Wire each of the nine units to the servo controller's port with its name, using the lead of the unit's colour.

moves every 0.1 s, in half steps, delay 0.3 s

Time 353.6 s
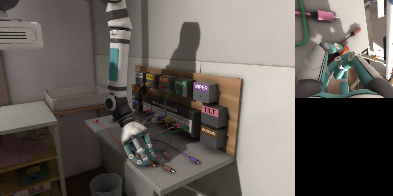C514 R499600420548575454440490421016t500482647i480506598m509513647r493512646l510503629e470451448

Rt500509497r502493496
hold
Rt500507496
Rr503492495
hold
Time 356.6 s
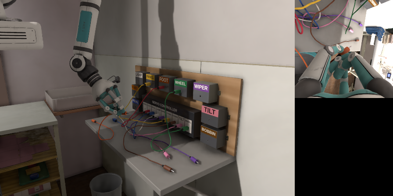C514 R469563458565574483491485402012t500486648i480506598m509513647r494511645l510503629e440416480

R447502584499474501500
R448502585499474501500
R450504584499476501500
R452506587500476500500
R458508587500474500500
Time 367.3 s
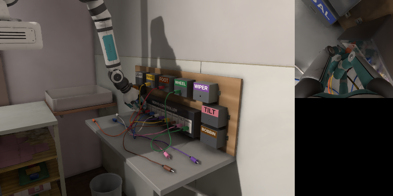C514 R490587537550581530552500415014t500492644i480506598m507517649r488514646l510504629e439439492

R526492517
hold
hold
R517492509
R508492503l499499501
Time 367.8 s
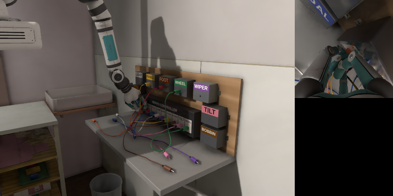C514 R490587538549582530552500415014t500492644i480506598m506517648r487514646l510504629e439440491

R504494499
R500494497
R499494496m504492498
R499494496
Rm502491498r506491495
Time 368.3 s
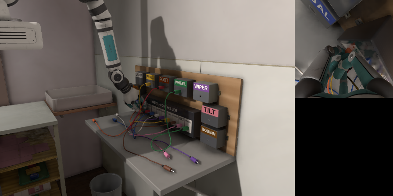C514 R490587537550581531552500415014t500492644i480506598m507517649r488515646l510503630e439440492

hold
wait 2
Rt500486503m505497498r506494500
Rt500485503m509498499
Rt500485502m513499499r506494499
Rt500489501m510498498r508493498
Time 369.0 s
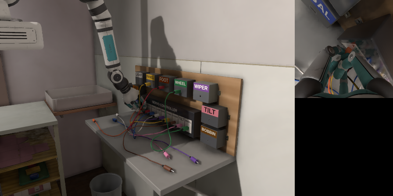C514 R490587537550581531552501414014t500491644i480506598m508517650r489515646l509503630e439439492

Rt500501498m500497498r509492496
Rt500505498m492497497r510491494
Rt500505499m485497497r507495495
Rm487499499r504499497
Rm486499498r501502498
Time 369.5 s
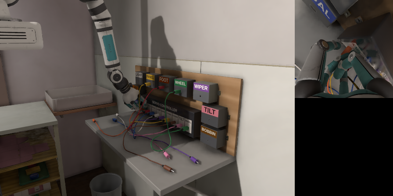C514 R489587537550581531552500414024t500476646i480506598m517513647r492512649l509503630e438439492

Rm489498499r500503499
Rm493496499r501502498
Rm499494498r503498497
Rm505493497r504494496
Rm513496499r503495498
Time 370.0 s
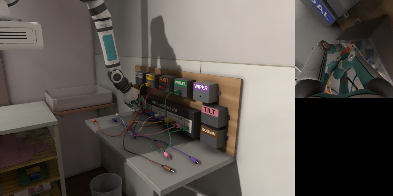C514 R490586537551580531552500414021t500479646i480506598m504515648r489516648l509503630e438439492

R497494494m516499500r504492498
R501482486m516499499r503490498
R500470479500496500500m507500499r502489498
R494460478500488500500m497502500r502489497
R487464482501478499500m488503501r500498499
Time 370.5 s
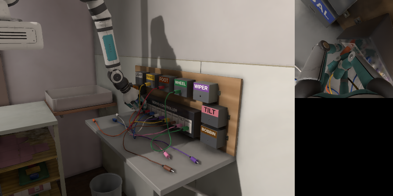C514 R490585536550581531552500415021t500479646i480506598m516512647r491513647l509502630e439437491

R489480488501482499500m489501500r499505501
R495494494m494500500r499508502
hold
Rm500499500r499504501
R497496497500498500500t500501500
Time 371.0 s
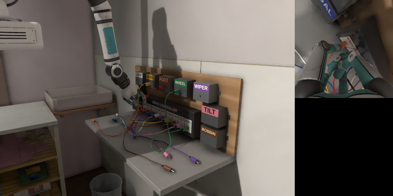C514 R488578533547580537562500421016t500479646i480506598m510514647r493506645l509502630e440430488

R490490495500488500500
R483486496501478499500
R477486499500468497500t500500501
R474488502502464496500
R473488506503462497500
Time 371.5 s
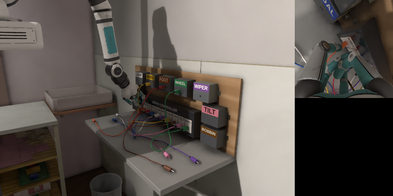C514 R487578533546580539565500424018t500480646i480506598m510513647r492511647l509502630e440429487

R470492506501462499500
R471492507503462497500
R471494507503462497500
R471496510503460497500
R471498510503460497500
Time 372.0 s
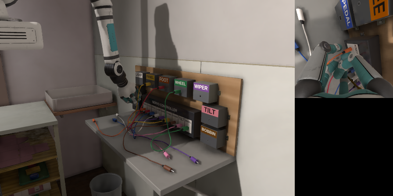C514 R479575535531578554587498452018t500480647i480506598m510513647r492511647l509502630e443427483

R473500509501462499500
R473502509501462499500
R474506510503462497500t500500499
R476512509503462497500
R477516507503462497500
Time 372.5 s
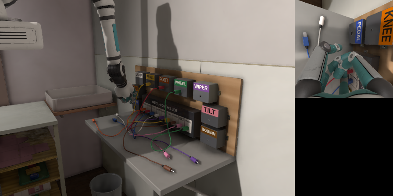C514 R472575539514577563598497482018t500480647i480506598m510513647r492511647l509503630e445428482

R481522506501460499500
R484524506501460499500
R487526504503462497500
R490528501503462497500
R493530501502464496500
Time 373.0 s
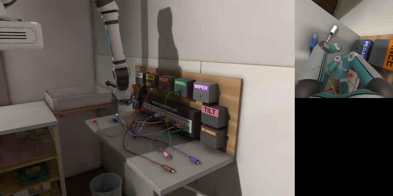C514 R465579542493576565598494518018t500480646i480506598m510513647r492511647l509502630e448434481

R496532501500472497500
R497532500501482499500
R499526499501490499500
R497518497
R499506499500500500500
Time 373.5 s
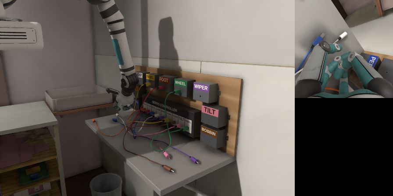C514 R462588543473575560586491550018t500480646i480506598m510513647r492511647l509503630e452447481

R499500499
hold
hold
R490502509501498499500
R478506523501496499500
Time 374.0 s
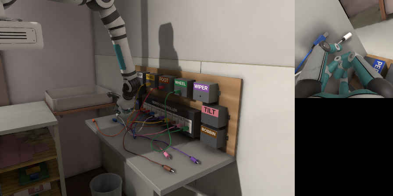C514 R462592543471575559585491552018t500480646i480506598m510513647r492511647l509503630e452450481

R470512533501494499500
R470516535502494496500
R473520530
R481520523501498499500
R488520511
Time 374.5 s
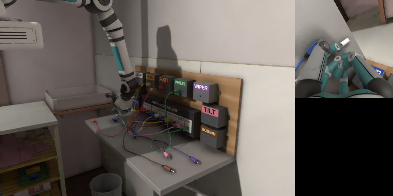C514 R456595550470575559582489556018t500480646i480506598m510513647r492511647l509503630e448453485

R494516503
R499508499
hold
Rr498500500
Rr497501501
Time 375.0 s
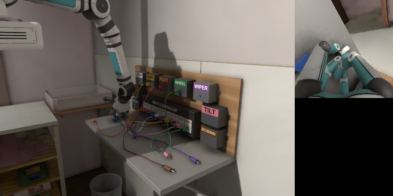C514 R454600554470575559582488556017t500480646i480506598m510513647r493511646l509502630e445459487

Rt500504502
Rt500505500r502496499
Rt500505500r504493495
Rt500506500
hold
Rr501495498
hold
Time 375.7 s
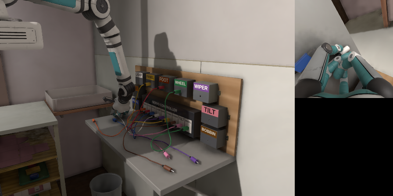C514 R454600554470575559582488556013t500483647i480506598m510513647r494509645l509503630e445459487

hold
hold
Rt500505498
Rr501495498
hold
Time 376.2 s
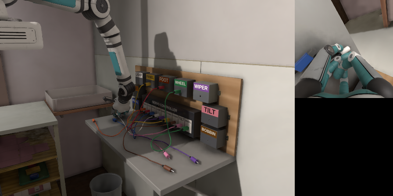C514 R454599554470575559582489556013t500484649i480506598m510513647r494509645l509503630e446459487

hold
Rt500514494r502495499
Rr504492495
Rt500512494
Rt500508496r505487492
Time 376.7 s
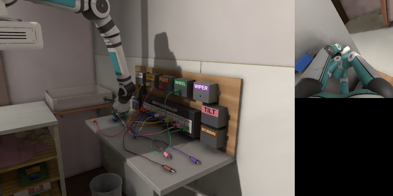C514 R454599554470575559582489556013t500485649i480506598m510513647r494510646l509503630e446459487

hold
hold
Rr505487492
hold
hold
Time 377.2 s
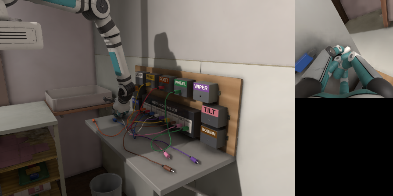C514 R454600554470575559582488556012t500488649i480506598m510513647r494512647l509503630e445459487

R497496497
R497494497
R499490499
R501488499
R500492497
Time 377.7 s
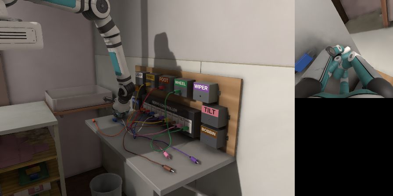C514 R454599554470575559582488556012t500488649i480506598m510513647r494512646l509503630e445458487

hold
hold
hold
R500476494500504500500
R500456492501510499500
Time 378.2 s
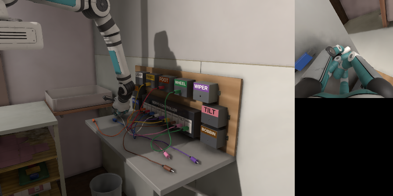C514 R454598554470575559582488556012t500488649i480506598m510513647r494512646l509503630e445457487

R502444490500520497500
R499444487499530499500
R499444487499536499500
R501446486499536499500
R502444485500536497500
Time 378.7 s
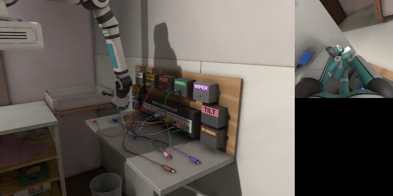C514 R454589553478575562587487547012t500488649i480506598m510513647r494512646l509502630e445448488

R505444485500536497500
R505446485499536499500
R506448483499536499500
R508448482500536497500
R508446482500536497500
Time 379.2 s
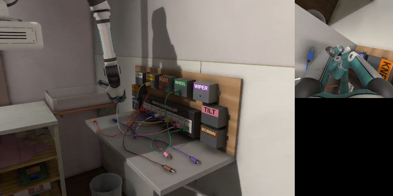C514 R456575549501576565598486515012t500488649i480506598m510513647r494512646l509503630e439430488

R511448482499536499500
R512450481497536497500
R515450481497538497500
R518450484500538497500
R525454488500536497500
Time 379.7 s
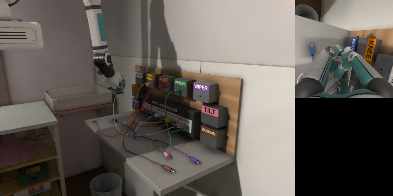C514 R459561545523577560597484482012t500488649i480506598m510513647r494512646l509503630e431415487

R531458496497536497500
R538464503497538497500
R541470509500536497500
R539480516500532497500
R535490517499528499500
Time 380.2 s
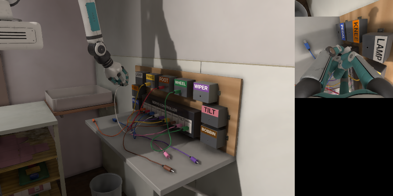C514 R467548542546577545583481448012t500488649i480506598m510513647r494512646l509503630e422404485

R526496514
R518498508
R508498500501502499500
R503498497
hold
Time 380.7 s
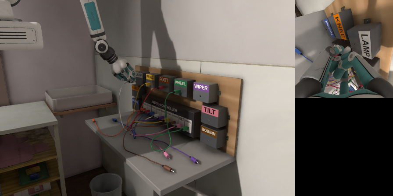C514 R476546546554577535572480434012t500488649i480506598m510513647r494512646l509503630e421405487

hold
R506494503495496507500
R512490508491492511500
R513492505494494508500
R508500500
R506502497
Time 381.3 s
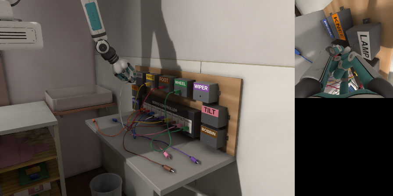C514 R477546547553578535572481434012t500488649i480506598m510513647r494512646l509503630e422405487

R504502496
R503500494502496496500
R503498497505492493500
R506496500501498499500
R508496503497506506500
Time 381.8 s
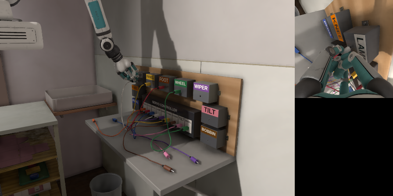C514 R479546548549580534575481436012t500488649i480506598m510513647r495512646l509503630e424406486

hold
hold
R503496500
hold
hold
